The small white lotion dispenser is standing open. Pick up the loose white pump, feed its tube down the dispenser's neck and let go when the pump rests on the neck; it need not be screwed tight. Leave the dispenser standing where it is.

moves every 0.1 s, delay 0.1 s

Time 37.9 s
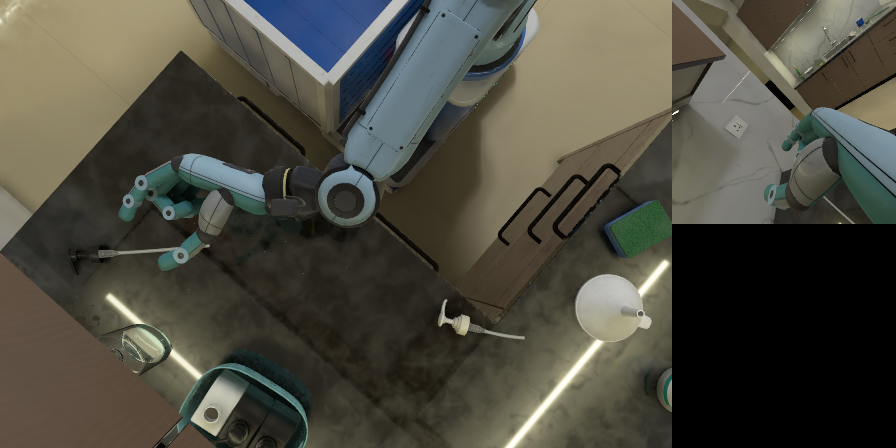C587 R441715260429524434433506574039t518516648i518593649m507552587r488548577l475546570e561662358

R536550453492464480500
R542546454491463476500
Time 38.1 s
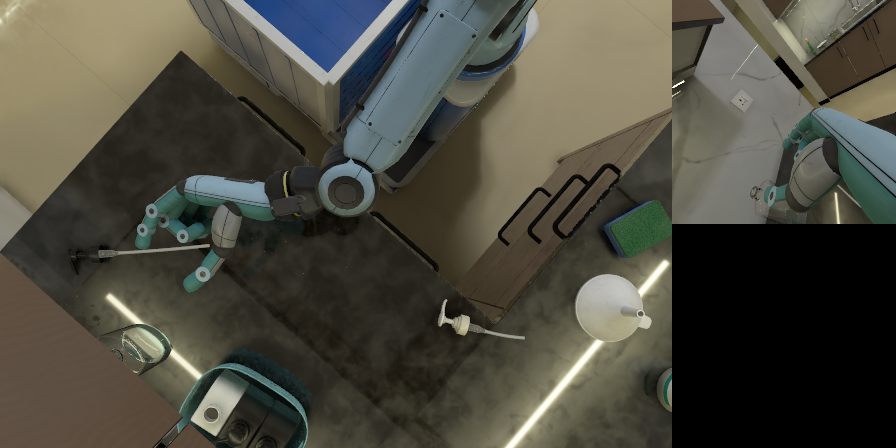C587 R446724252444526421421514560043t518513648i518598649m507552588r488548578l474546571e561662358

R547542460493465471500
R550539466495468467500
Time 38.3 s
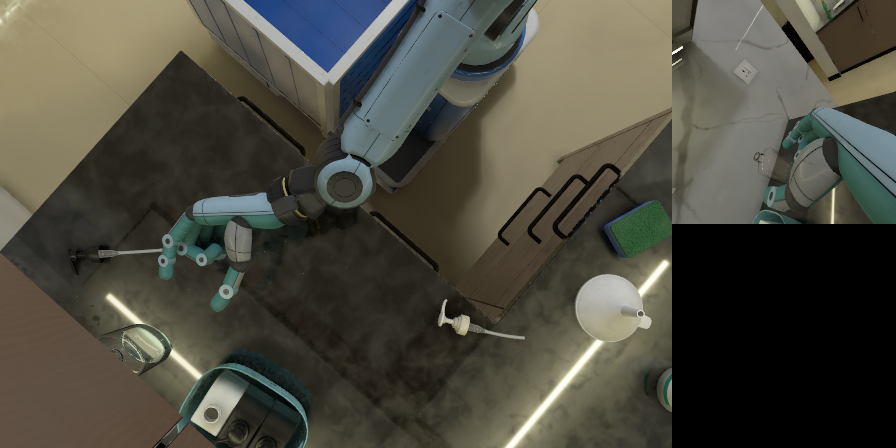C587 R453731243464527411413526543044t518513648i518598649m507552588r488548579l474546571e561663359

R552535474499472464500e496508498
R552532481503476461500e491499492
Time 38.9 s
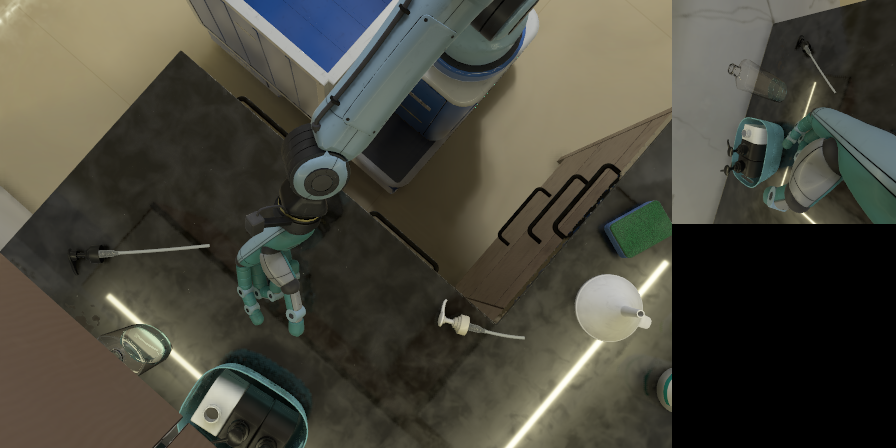C587 R479748232519530407434574511044t518513648i518598649m507552588r488548579l474546571e558664356

R542522508525498461500
R541519508528501463500
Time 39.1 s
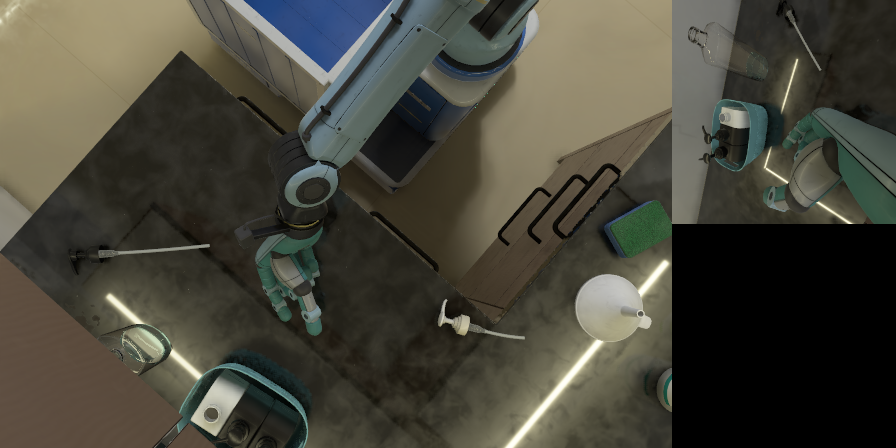C587 R487752232529533410451586516044t518513648i518598649m507552588r488548579l474546571e555663353

R543516507530503465500
R544514505532505467500
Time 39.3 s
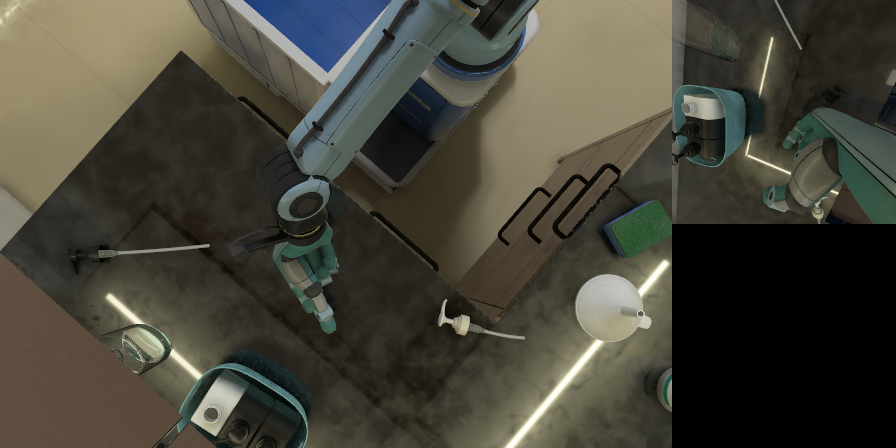C587 R494756234537539415470591529044t518513648i518598649m507552588r488548579l474546571e552663350

R548512502534505469500
R552510499536506471500
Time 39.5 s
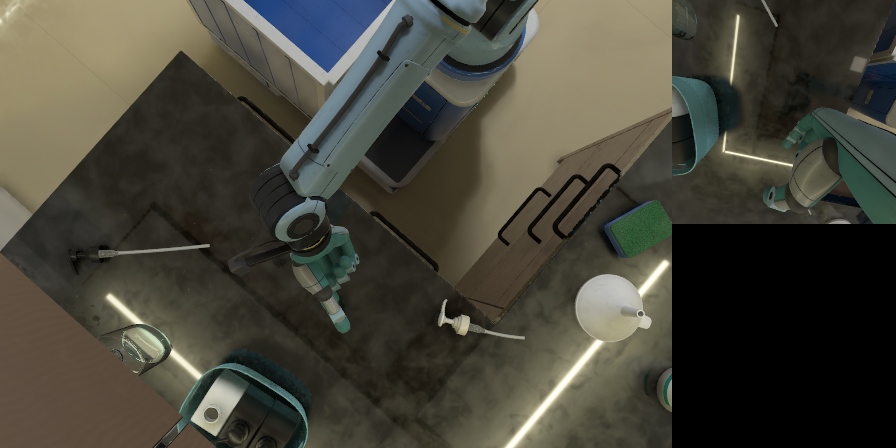C587 R501759235542545421488589544044t518513648i518598649m507552588r488548579l474546571e549664345

R557507496537505473500
R561504493538504474500
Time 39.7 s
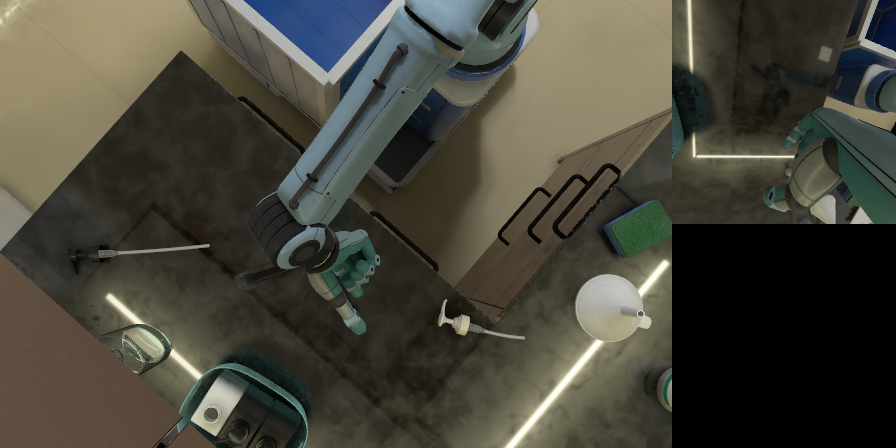C587 R509761236547551428504580560044t518513648i518598649m507552588r488548579l474546571e546665340

R561502493537503478500
R557501493535501481500
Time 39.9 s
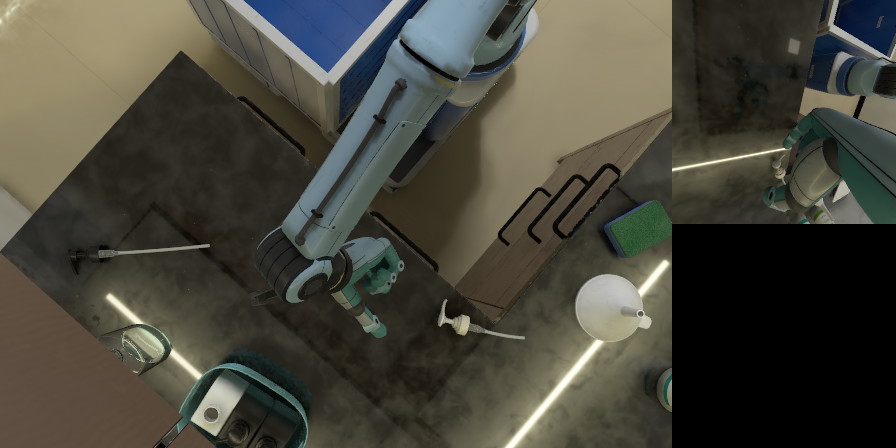C587 R518762235553558438516565574044t518513648i518598649m507552588r488548579l474546571e544667333

R548499495530500486500
R538499496524499489500
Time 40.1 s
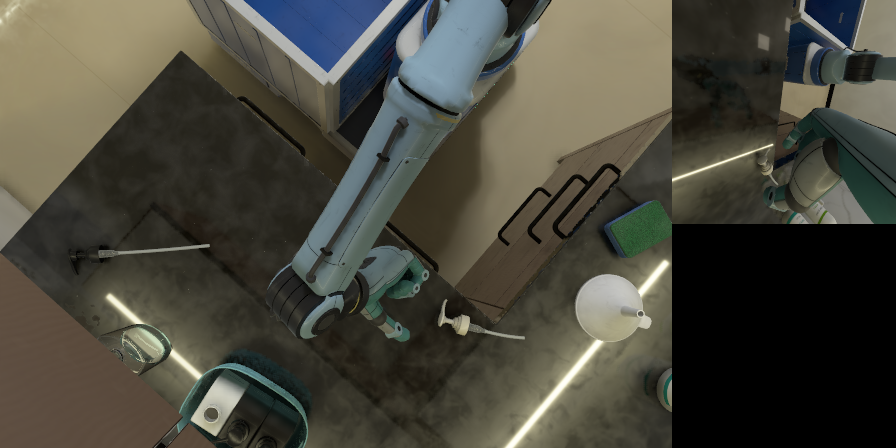C587 R528763235559563449524547585044t518513648i518598649m507552588r488548579l474546571e542670325

R526498497516499493500
hold
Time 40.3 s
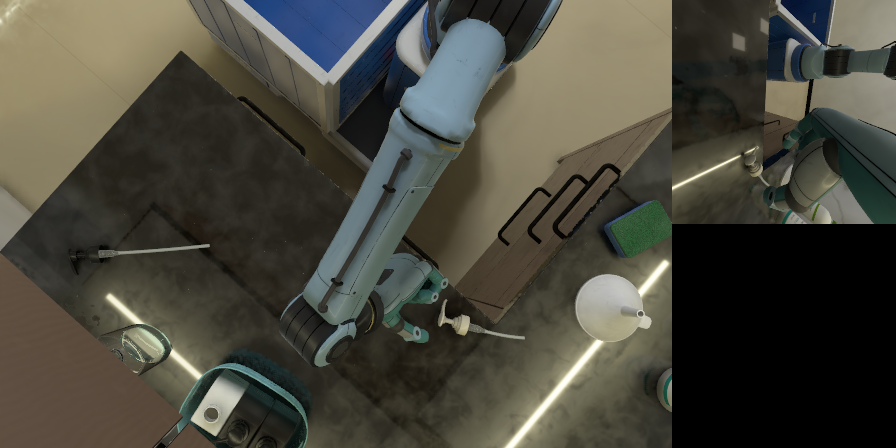C587 R535763235563566458527532591044t518513648i518598649m507552588r488548579l474546571e542672320

hold
hold
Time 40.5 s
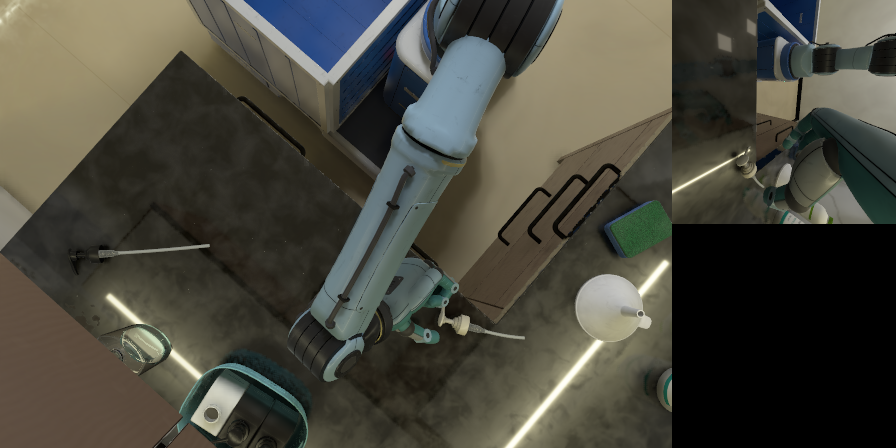C587 R538762234565567463527525593044t518513648i518598649m507552588r488548579l474546571e542673317

hold
R501501499t500501500
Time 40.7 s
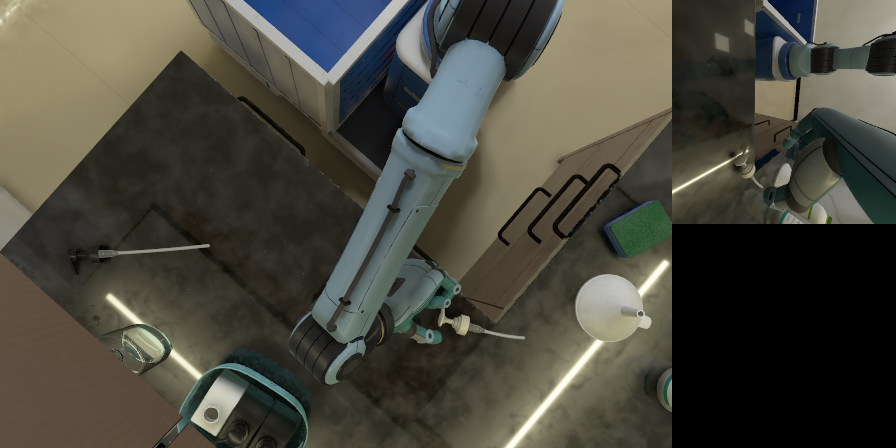C587 R539762234565566464527524593044t518513648i518598649m507552588r488548579l474546571e542673316

R505508497t500504500i500496500
R510517494t500505500i500495500
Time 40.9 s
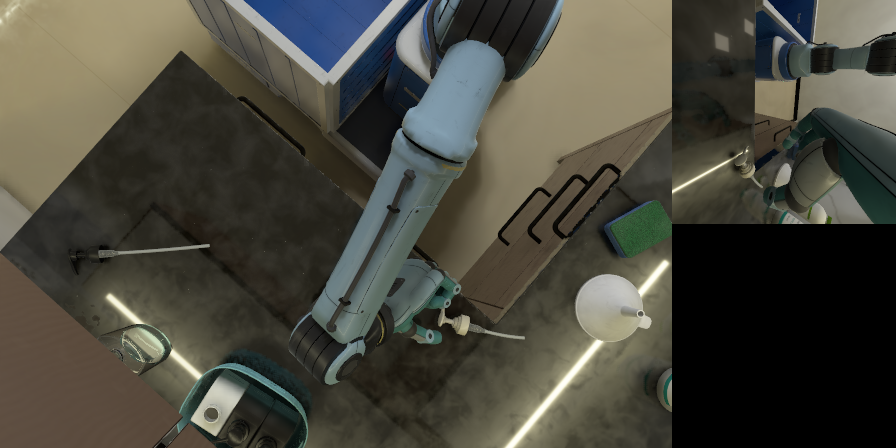C587 R539762234565566464527524593044t518513648i518598649m507552588r488548579l474546571e542673316

R515526491t500505500i500495500
R518532488t500504500i500496500l501500499
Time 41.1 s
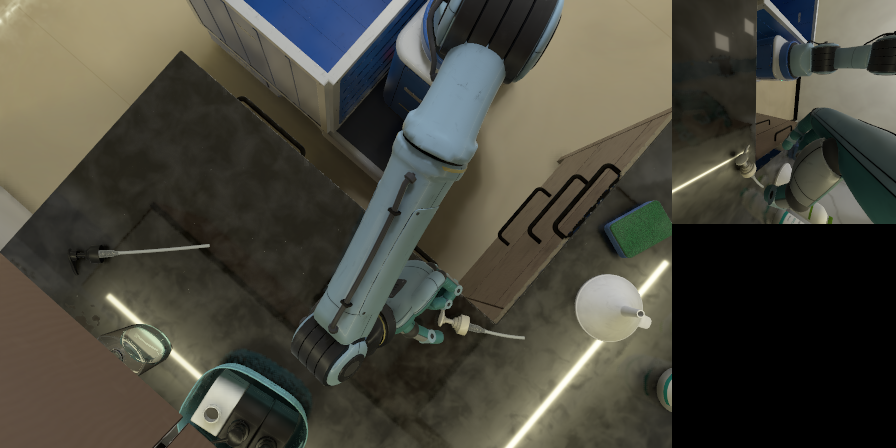C587 R540764233566566464527524593039t518516648i518595649m507552588r488548579l474546571e542674315

R521535487500500499500t501511499i501490499m500500497r500500497l501500497
R522536486t500501500i500499500m501500500r500500501l501500500
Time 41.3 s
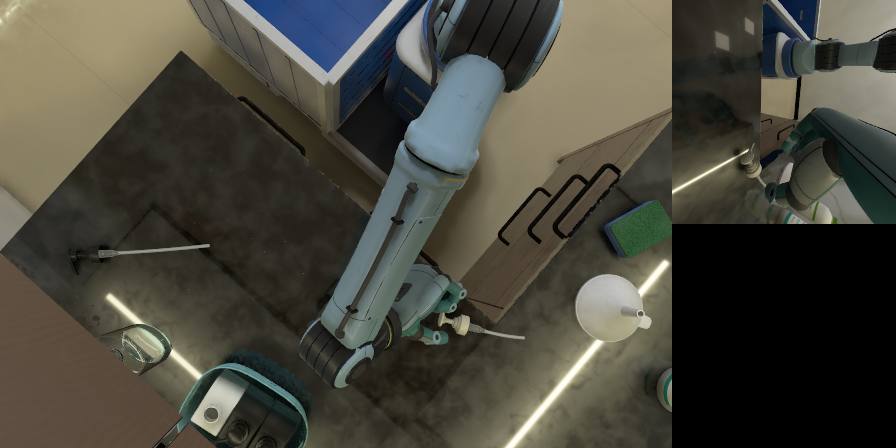C587 R542769232566566464527524593035t518519648i518592649m507552588r488548579l475546571e542675313

R519532488t500498500i500503500m500500501r500500501l500500501
R516527490i499505500
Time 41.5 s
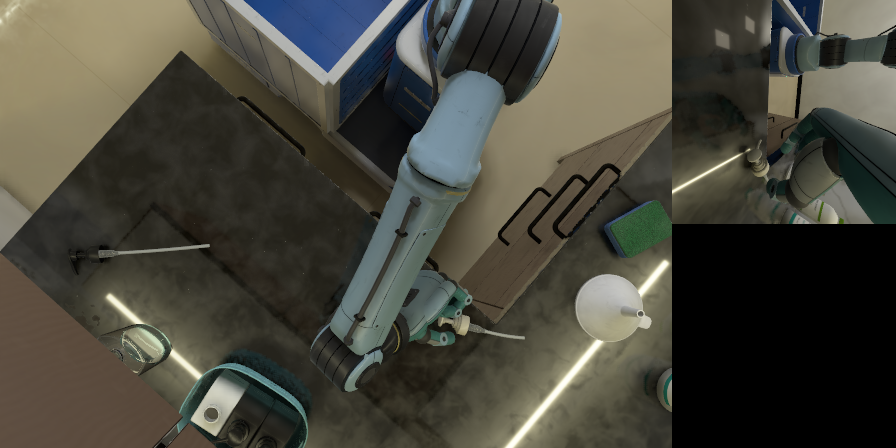C587 R546775229566566464527524593027t518524648i519587649m507552587r488548577l475546570e542677310

R513520493
R510515495
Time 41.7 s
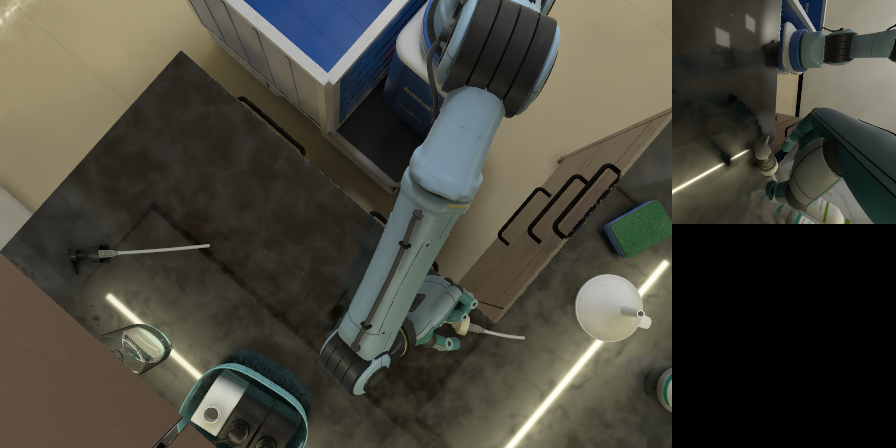C587 R549780228566566464527524593034t518520648i518592649m507552588r488548579l475546571e542679307

R506509497
hold
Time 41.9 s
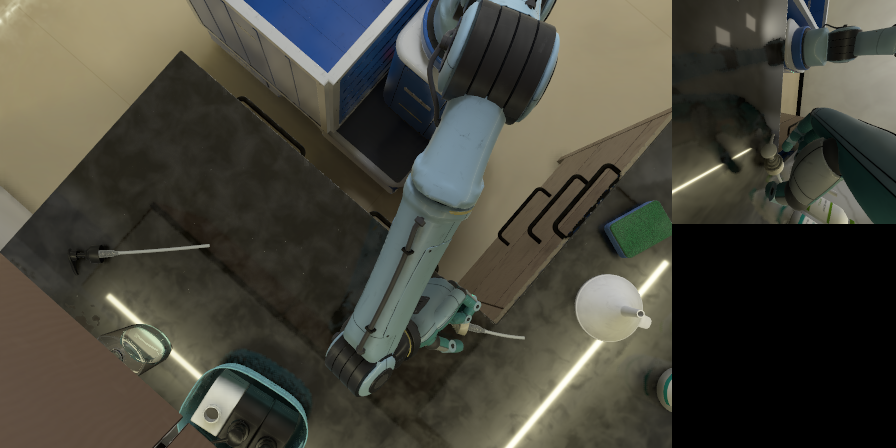C587 R551782227566566464527524593034t518520648i518592649m507552588r488548579l475546571e542680306

hold
hold
